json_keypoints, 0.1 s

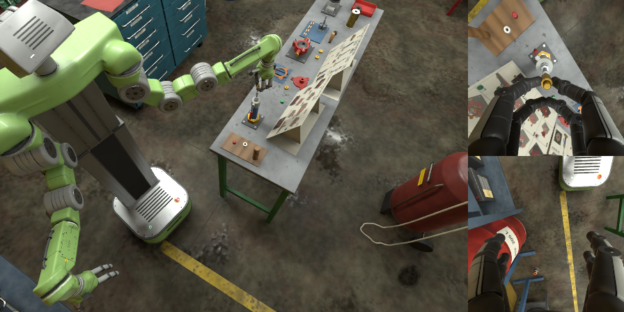R 434 -377 215, 0 0 -100, 0 100 0, 126, tips 18 -74 147, 18 74 147, -18 74 147, -18 -74 147. L 333 710 283, -5 2 -100, -88 47 5, 11, tips 18 14 146, 18 -13 146, -18 -5 143, -18 6 143. Base. Camera 794 -93 1261, -28 37 -88, 76 65 3
{"right": {"points": [434.4, -377.0, 335.1, 434.1, -450.1, 215.1, 434.1, -304.0, 215.0], "thumb": [18.4, -73.8, 146.7], "index": [18.4, 73.6, 146.7], "middle": [-18.4, 73.6, 146.7], "ring": [-18.4, -73.6, 146.7]}, "left": {"points": [338.1, 707.7, 402.3, 319.0, 717.7, 283.3, 346.0, 703.2, 281.7], "thumb": [18.3, 13.6, 146.0], "index": [18.4, -13.1, 145.9], "middle": [-18.4, -5.2, 143.0], "ring": [-18.4, 5.6, 143.1]}, "base": [0.0, 0.0, 0.000]}

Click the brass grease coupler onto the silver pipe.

{"right": {"points": [434.2, -376.9, 335.2, 433.9, -449.9, 215.2, 433.9, -303.8, 215.2]}, "left": {"points": [339.0, 706.7, 398.1, 323.0, 714.8, 279.0, 340.9, 705.2, 277.7], "thumb": [18.4, -3.0, 138.6], "index": [18.4, 10.5, 134.5], "middle": [-18.4, 9.9, 134.9], "ring": [-18.4, -9.7, 135.0]}, "base": [0.1, -0.2, 0.000]}
